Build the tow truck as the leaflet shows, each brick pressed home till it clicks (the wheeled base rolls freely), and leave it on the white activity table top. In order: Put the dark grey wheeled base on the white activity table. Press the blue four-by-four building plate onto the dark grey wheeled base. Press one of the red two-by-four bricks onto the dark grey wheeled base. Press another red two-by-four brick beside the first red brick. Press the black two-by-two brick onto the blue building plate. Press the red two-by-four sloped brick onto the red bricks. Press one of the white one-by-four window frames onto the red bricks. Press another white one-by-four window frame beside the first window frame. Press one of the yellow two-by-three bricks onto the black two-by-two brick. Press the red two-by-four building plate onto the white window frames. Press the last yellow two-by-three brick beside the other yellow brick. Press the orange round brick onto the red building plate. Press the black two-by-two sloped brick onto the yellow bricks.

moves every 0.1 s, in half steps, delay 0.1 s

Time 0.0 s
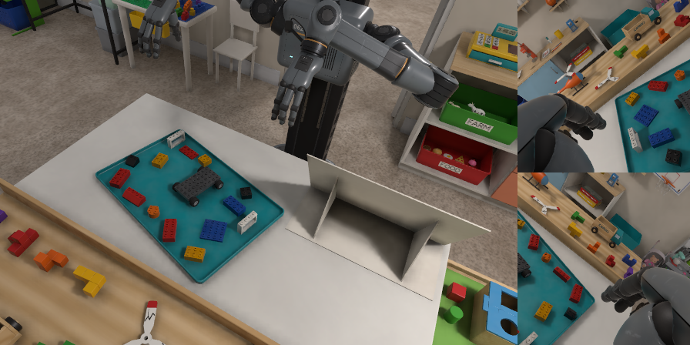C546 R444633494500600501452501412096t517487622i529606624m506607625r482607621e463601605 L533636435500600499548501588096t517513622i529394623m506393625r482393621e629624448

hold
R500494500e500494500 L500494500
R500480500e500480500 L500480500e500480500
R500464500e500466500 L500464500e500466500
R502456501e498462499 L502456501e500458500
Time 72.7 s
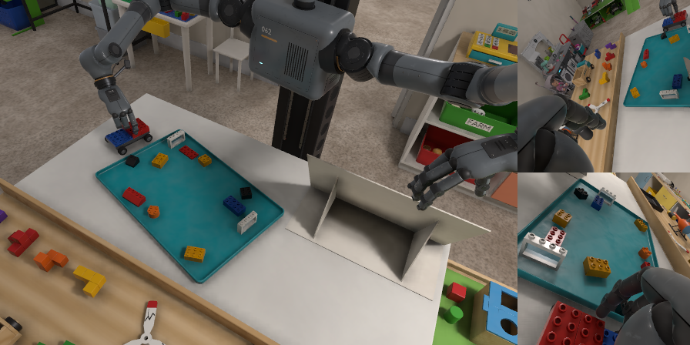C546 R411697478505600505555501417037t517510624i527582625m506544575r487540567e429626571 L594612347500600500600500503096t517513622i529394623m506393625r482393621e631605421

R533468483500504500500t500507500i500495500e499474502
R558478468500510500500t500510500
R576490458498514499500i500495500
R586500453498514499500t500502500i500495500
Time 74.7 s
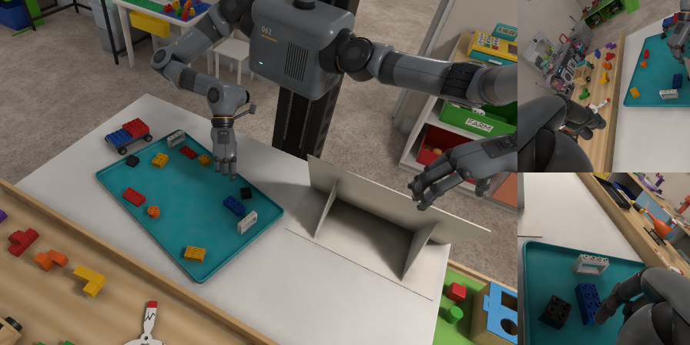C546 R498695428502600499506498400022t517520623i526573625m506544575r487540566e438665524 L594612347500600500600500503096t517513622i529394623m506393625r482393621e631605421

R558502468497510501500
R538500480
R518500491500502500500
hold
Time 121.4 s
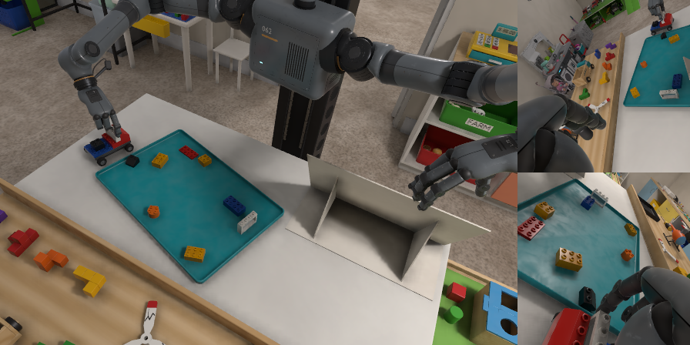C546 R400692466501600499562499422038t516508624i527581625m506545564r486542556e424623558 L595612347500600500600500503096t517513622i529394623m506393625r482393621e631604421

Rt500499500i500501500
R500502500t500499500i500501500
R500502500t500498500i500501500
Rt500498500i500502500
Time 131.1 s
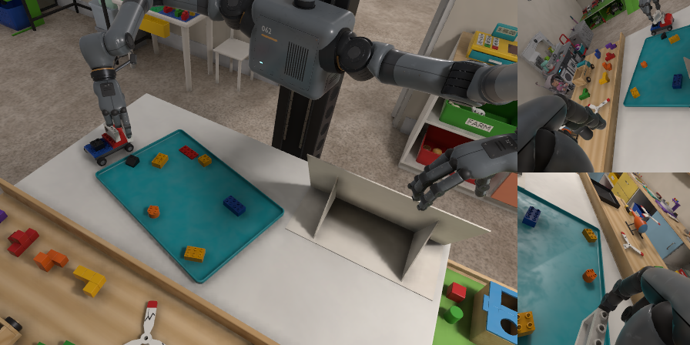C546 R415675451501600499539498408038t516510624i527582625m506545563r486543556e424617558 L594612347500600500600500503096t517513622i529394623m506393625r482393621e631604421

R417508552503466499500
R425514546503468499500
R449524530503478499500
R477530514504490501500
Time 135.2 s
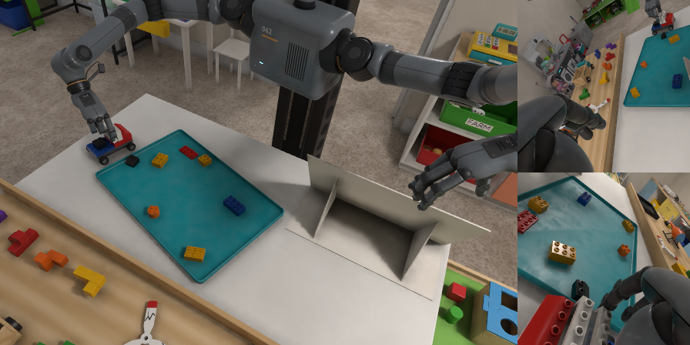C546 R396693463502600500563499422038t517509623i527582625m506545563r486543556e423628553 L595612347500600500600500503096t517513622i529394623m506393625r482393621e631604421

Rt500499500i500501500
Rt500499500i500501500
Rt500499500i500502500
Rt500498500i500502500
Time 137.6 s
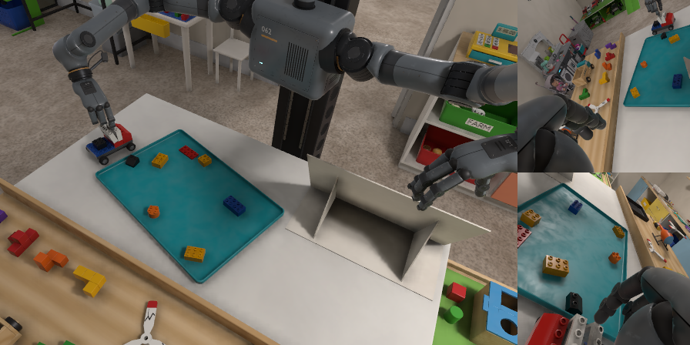C546 R398685465502600498559497419025t517517624i526574625m506544575r487540567e424622559 L594612347500600500600500503096t517513622i529394623m506393625r482393621e631604421

Rt500498500i500498500r500499500
Rt500499500i500499500r500500501
Rt500502500i500502500r500500501
R500508500
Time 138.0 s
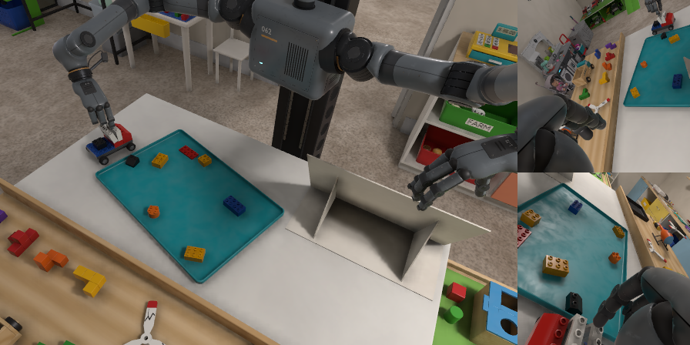C546 R398685465502600498559497419021t517519624i526570625m506544575r487540567e424622559 L594612347500600500600500503096t517513622i529394623m506393625r482393621e631604421

R499516502t500503500
R499518502
R500514500
R500518500
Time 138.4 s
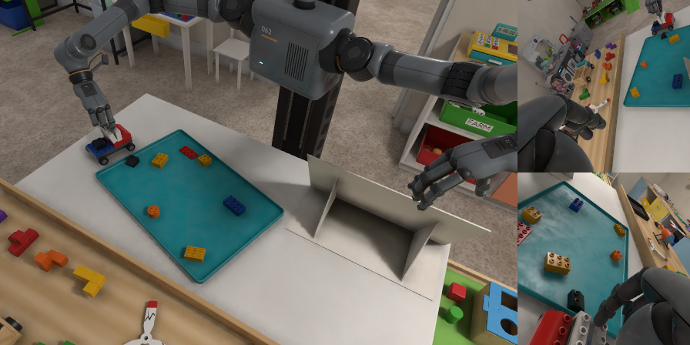C546 R398687465502600498559497419019t516522624i526570625m506544575r487540567e424623558 L595612347500600500600500503096t517513622i529394623m506393625r482393621e631604421

R500522500
hold
hold
Rt501502500
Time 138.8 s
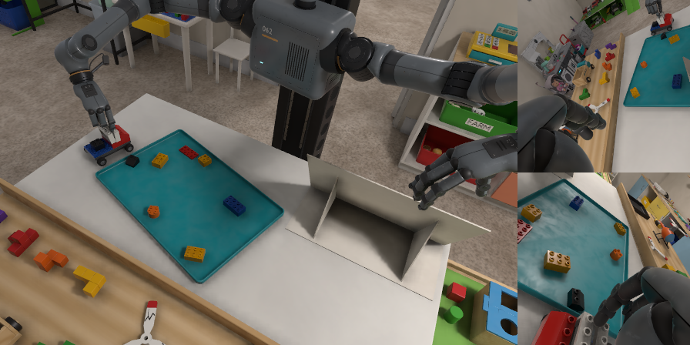C546 R398687465501600498559498419019t516521624i526570625m506544575r487540567e424624558 L595612347500600500600500503096t517513622i529394623m506393625r482393621e631604421

Rt501499500i500503501
R500516500t501498500i500504501
R500510500
R500504500t501497500i500505500
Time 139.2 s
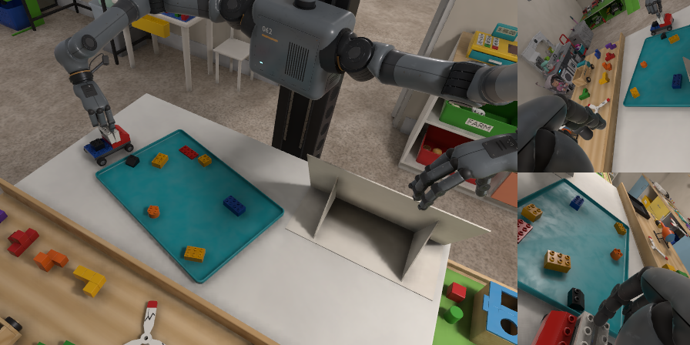C546 R398687465501600498559498419019t516522623i526571625m506544575r487540567e424624558 L595612347500600500600500503096t517513622i529394623m506393625r482393621e631604421

R500500500
R502494501t502496501
R500488500i500502500
R500488500t500499500i500499500e499488502
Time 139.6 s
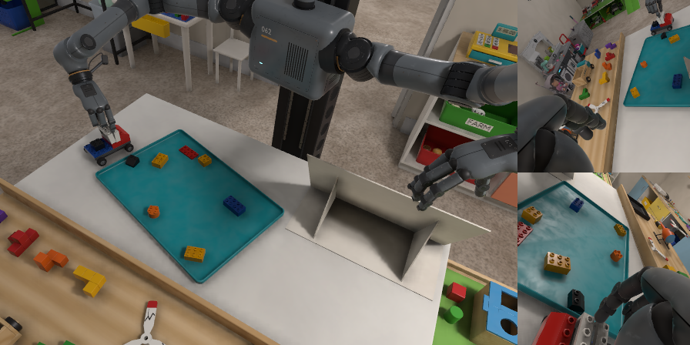C546 R398687465502600498559497419025t518518624i526575625m506544575r487540567e424623558 L594612347500600500600500503096t517513622i529394623m506393625r482393621e631605421

Rt499501500i500498500
hold
hold
R495498494t500503500i500497500
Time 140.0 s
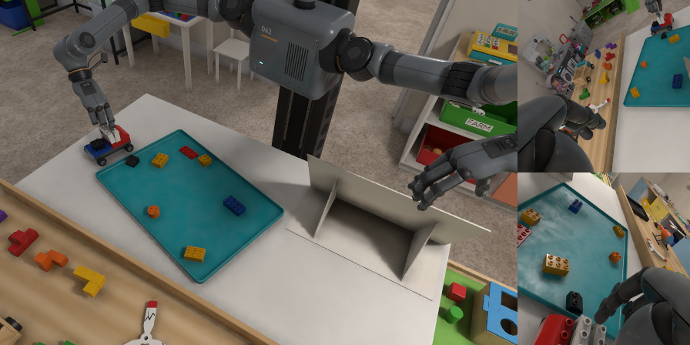C546 R398686465502600498559497419024t517519624i526574625m506544575r487540567e424622558 L594612347500600500600500503096t517513622i529394623m506393625r482393621e631604421

R493496489t500504499i500496499r500500499
R494496492500502500500t500512498i499488498m500500498r500500497
R499500497t500502500i500498500m500500501r500500499
R500510500t500508499i499492499m500500498r500500499
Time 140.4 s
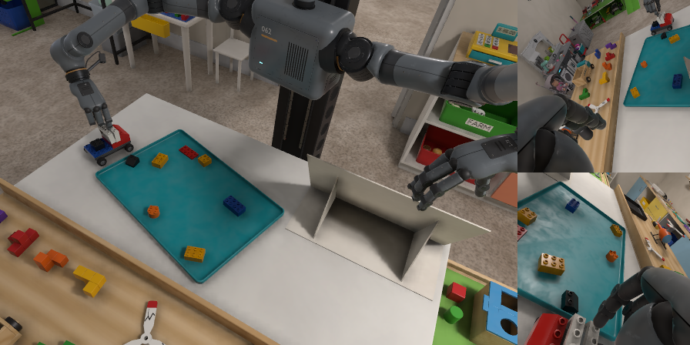C546 R397685464502600498558497419013t517526623i525566624m506544574r487540565e424623557 L594612347500600500600500503096t517513622i529394623m506393625r482393621e631604421

R499518502t500495501i501505501m500500501r500500502
R499518502
R499516502r500500501
R499518502t500491501i501507501
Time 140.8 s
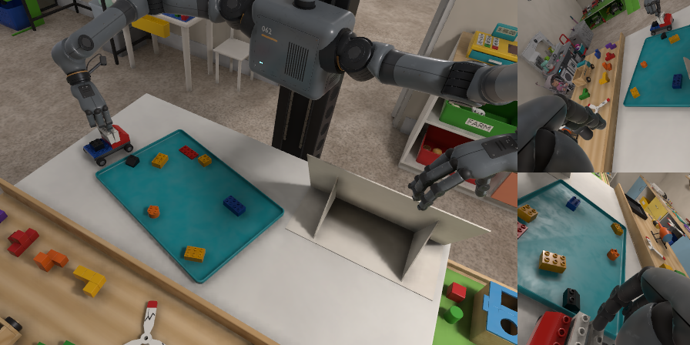C546 R397687464502600498558497419009t517529622i525565624m506544574r487540567e424624557 L595612347500600500600500503096t517513622i529394623m506393625r482393621e631604421

R497518501
Rt499492501
Rt499491502i500504501
Ri500504501
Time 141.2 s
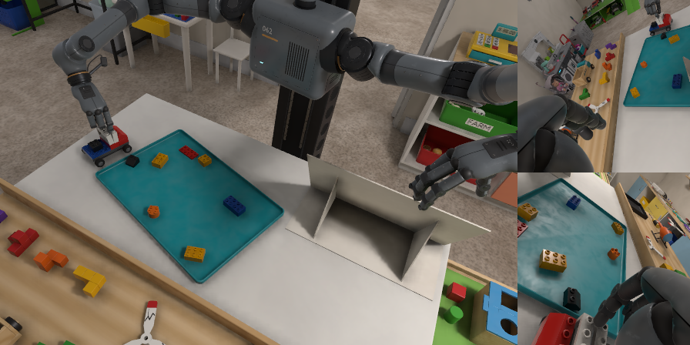C546 R397688464502600497558497419014t517526622i526569624m506544575r487540567e424624556 L595612347500600500600500503096t517513622i529394623m506393625r482393621e631604421

R497518503t499490502
hold
Rt499489502i500503501
Rt500486502i501505501
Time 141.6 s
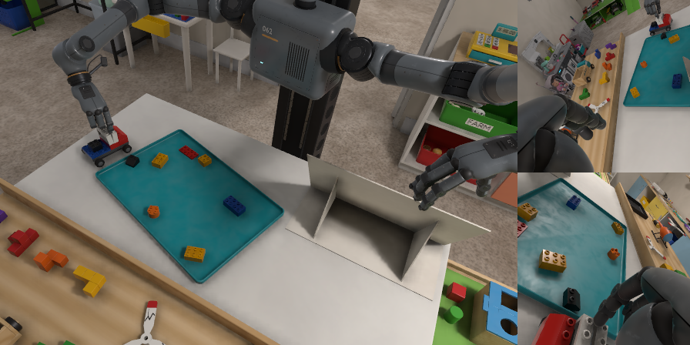C546 R397687463502600498558497419016t517525623i526571625m506544575r487540567e424624556 L595612347500600500600500503096t517513622i529394623m506393625r482393621e631604421

R497516503t500485502
R497512503t500485501
R497508503t500485500i500500499
R497504503i500498499
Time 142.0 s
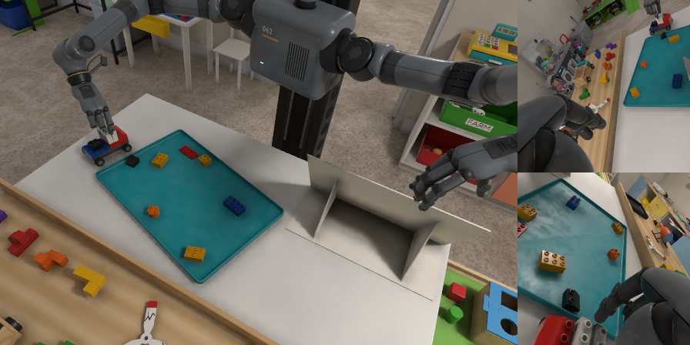C546 R397687463501600498558498419024t517519624i526576626m506544575r487540567e424624556 L595612347500600500600500503096t517513622i529394623m506393625r482393621e631604421

R499500502t500491500i500497499
R499494502t500496500
Rt499500500i500499500
Rt500503500
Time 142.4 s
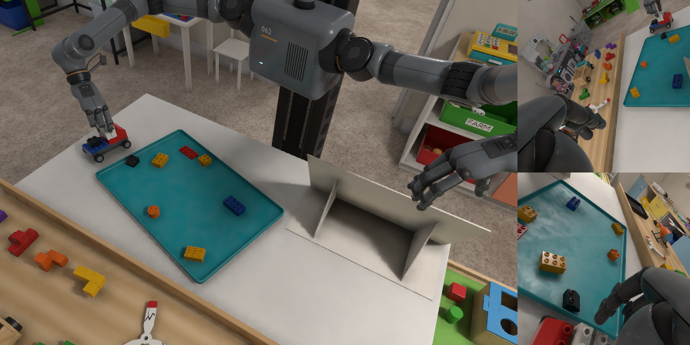C546 R397686464502600498558497419032t517510624i526573625m506544575r487540567e424624557 L594612347500600500600500503096t517513622i529394623m506393625r482393621e631604421

R500498500t500507500
R501498498t500508500 L502500501
Rt500507499
Rt500502499i500498500
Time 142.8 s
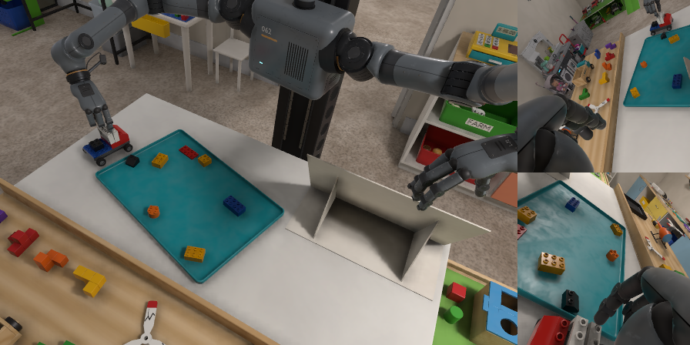C546 R397686464502600498558497419025t516517624i526573625m506544575r487540567e424623557 L594612347500600500600500503096t517513622i529394623m506393625r482393621e631604421

R496498501500498500500t501505500i500497500
R492496500500496500500t501505499i500495499
R493496502t500501500i500499500 L498500499
R497500501t500502500i500498500
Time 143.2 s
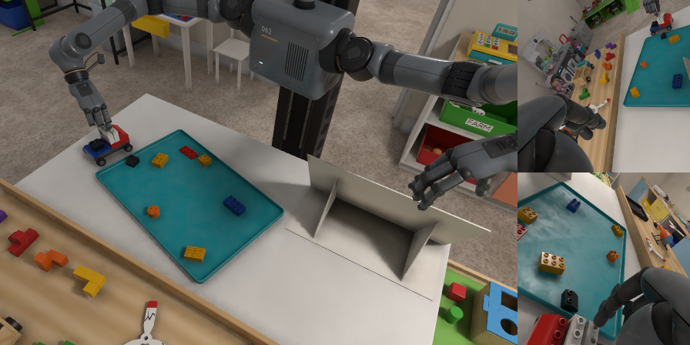C546 R396685463502600498560497420018t517522623i526569624m506544575r487540567e424624556 L595612347500600500600500503096t517513622i529394623m506393625r482393621e631604421

R499510502t500509499i499491498m500500498r500500498
R500518500t500502500i500499500m500500501r500500499
R500518500t500499501i501503501m500500501r500500501
R502518501t500495501m500500501r500500501
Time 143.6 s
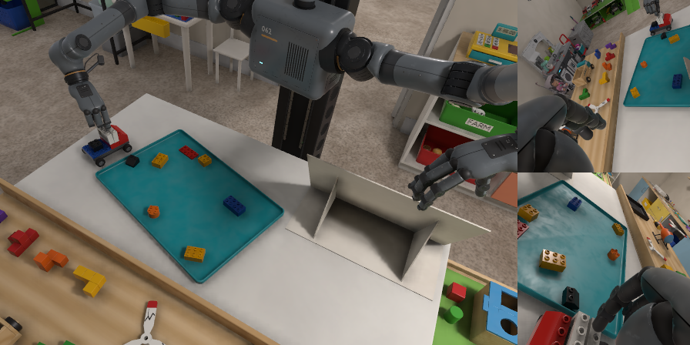C546 R396687463502600498560497420012t517526623i525565624m506544574r487540566e424624556 L595612347500600500600500503096t517513622i529394623m506393625r482393621e631604421

R502522501t500495501
R499526502t500494501i500504501
Ri500504500
Rt500493501i500504500
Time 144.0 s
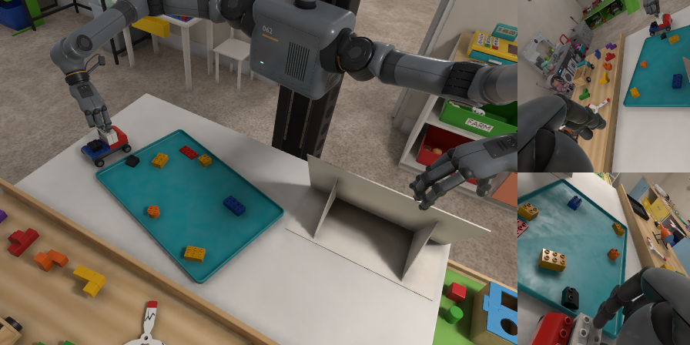C546 R396687463501600498560497420014t517526623i525568625m506544575r487540567e424625555 L595612347500600500600500503096t517513622i529394623m506393625r482393621e631604421

R499526502i500504500
Rt500492502
Rt501492502
Rt501489502i500504501
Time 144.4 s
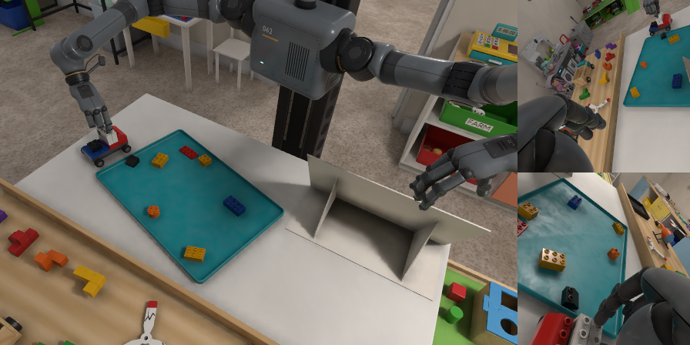C546 R396687463501600498560498420017t516525623i526572625m506544575r487540567e424625555 L595612347500600500600500503096t517513622i529394623m506393625r482393621e631604421

R497520503t501488501i500502500
R497514503t501487501i500501500
R497508503i500499500
R497502503t500488501i500499500
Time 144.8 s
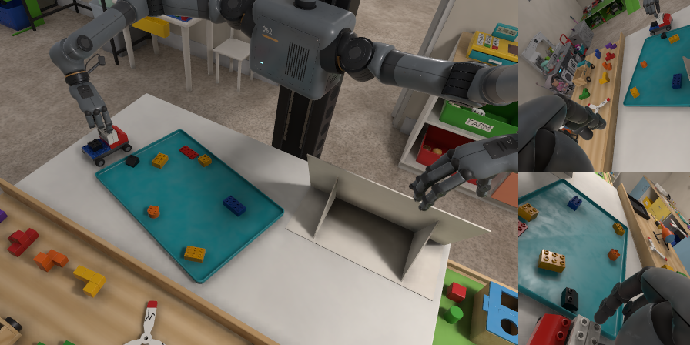C546 R396686463501600498560498420022t518521623i526574625m506544575r487540567e424625555 L595612347500600500600500503096t517513622i529394623m506393625r482393621e631604421

R499498504
R499492502t500496500
Rt499506500
Rt499508499
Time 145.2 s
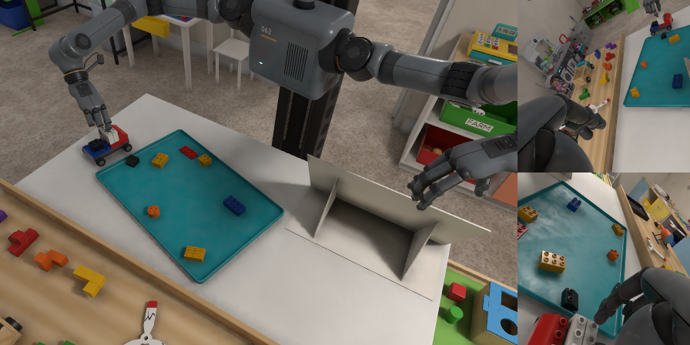C546 R396685463502600498559497420031t517511624i526573625m506544575r487540567e424624556 L594612347500600500600500503096t517513622i529394623m506393625r482393621e631604421

Rt499508499
hold
R501498498t500502500
R507484498500498500500
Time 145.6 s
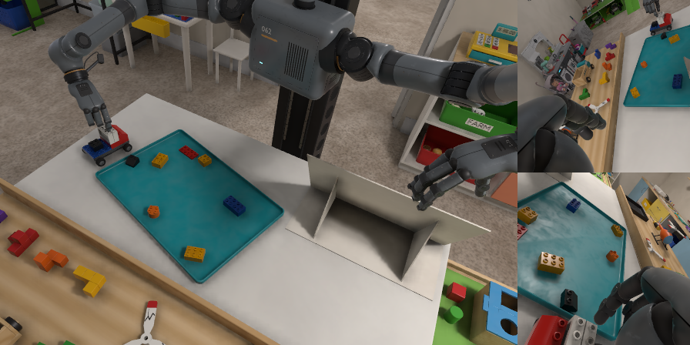C546 R396685463502600498559497420023t516519623i526573625m506544575r487540567e424624556 L594612347500600500600500503096t517513622i529394623m506393625r482393621e631604421

R518474497500496500500
R547478491500490500500e500482506
R576488484500484500500
R593500478500480500500 L500500500
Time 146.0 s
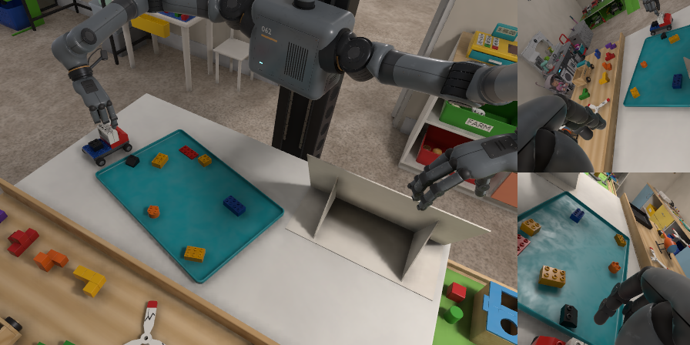C546 R403681462502600498564497423022t516520624i526573625m506544575r487540567e424622557 L594612347500600500600500503096t517513622i529394623m506393625r482393621e631604421

R597510478500478500500
R597528478500478500500
R593542478500480500500
R584550480500480500500e496524478
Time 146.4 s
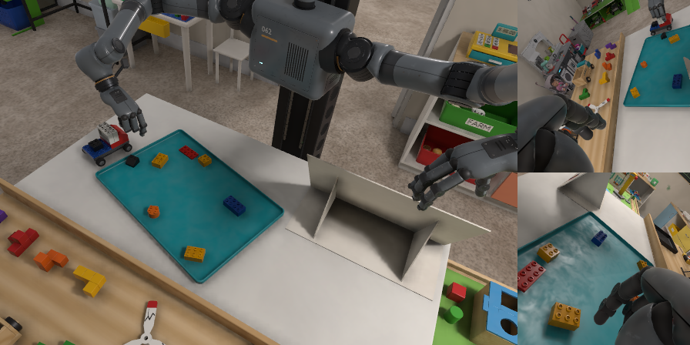C546 R425685457502600499576497435022t516520624i526573625m506544575r487540567e424623556 L594612347500600500600500503096t517513622i529394623m506393625r482393621e631605421

R574548483501482498500e497524476
R556536488500488500500
R538524493500492500500
R518512497
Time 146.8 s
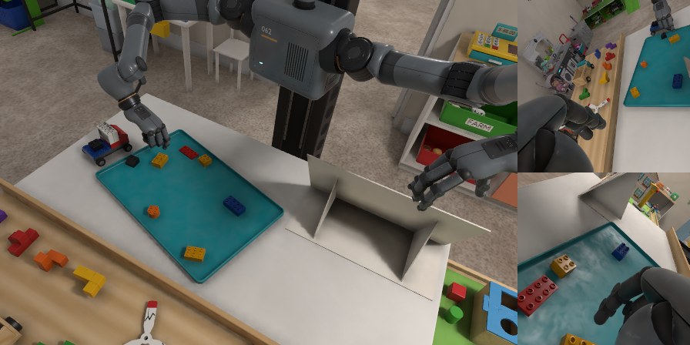C546 R439694453502600499583498444022t516520624i526573625m506544575r487540567e423628551 L594612347500600500600500503096t517513622i529394623m506393625r482393621e631604421

R504504499
hold
hold
R498518499498496499500
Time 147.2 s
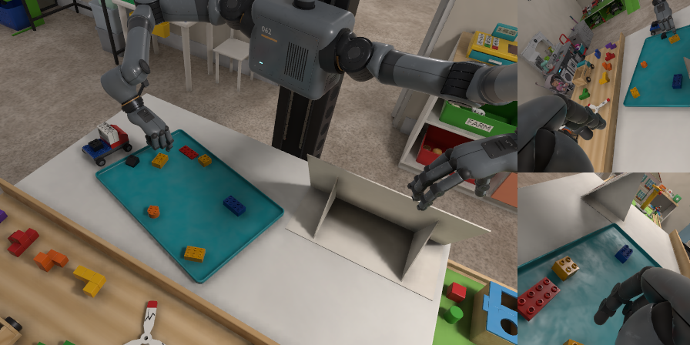C546 R441695453503600499583498445022t516520624i526573625m506544575r487540567e423629550 L594612347500600500600500503096t517513622i529394623m506393625r482393621e631604421

R496538499500494500500
R496546501500496500500
R496544501500498500500
R497534501
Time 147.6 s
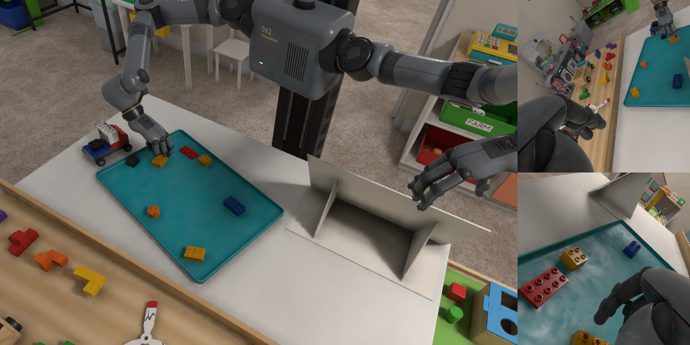C546 R440703453503600499585497447022t516520624i526573625m506544575r487540567e423633549 L594612347500600500600500503096t517513622i529394623m506393625r482393621e631604421

R500522500
R500512500
hold
hold
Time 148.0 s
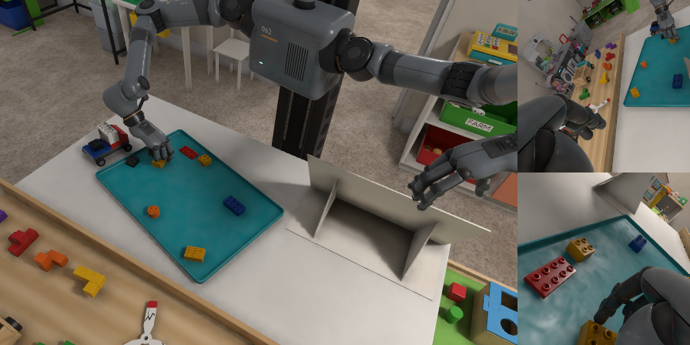C546 R440707453503600499585497447022t516520624i526573625m506544575r487540567e424636548 L594612347500600500600500503096t517513622i529394623m506393625r482393621e631604421

Rt501503500i500497500
Rt500505500i499495500
hold
Rt500504500i500495500
Rt500499500i500499500
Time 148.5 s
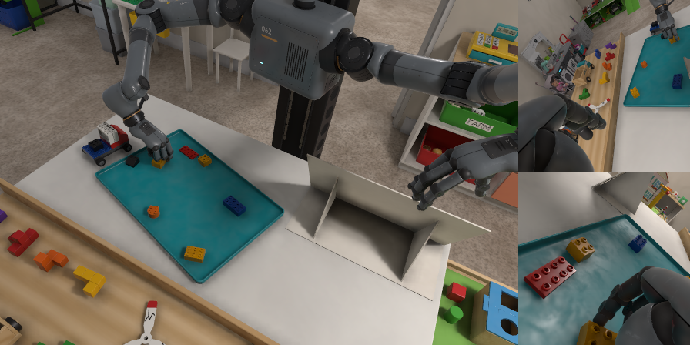C546 R440707453503600499585497447017t517524624i526569625m506544575r487540567e424636548 L594612347500600500600500503096t517513622i529394623m506393625r482393621e631604421

Rt501509498i499490497m500500499r500500499
Rt502520494i498481493m500500497r500500497
Rt503528491i498474490
Ri498476491m500500497r500500497
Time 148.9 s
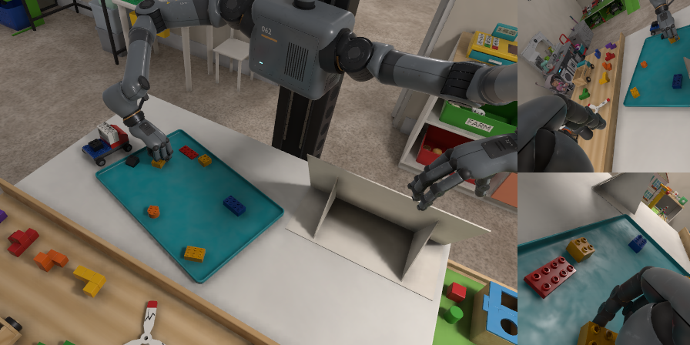C546 R440707453503600499585497447014t516525623i525566624m506544573r487540565e424636548 L594612347500600500600500503096t517513622i529394623m506393625r482393621e631604421

Ri498475491m500500497r500500497
R500498500t506526492i498475490m500500497r500500497
R500490500t507525492m500500497r500500497
R500478500
